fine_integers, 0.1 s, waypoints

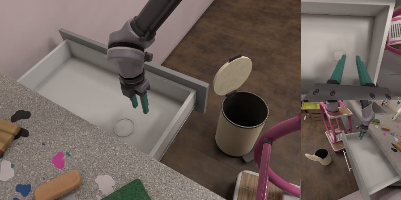R 802 14 979, 0 0 -100, -97 25 0, 32. Camera 536 406 1618, 30 -53 -79, -92 -37 -11
80177,1380,97889,19210,-24810,24,3239

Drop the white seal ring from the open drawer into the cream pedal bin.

82983,5550,93066,20004,-24268,-46,3239
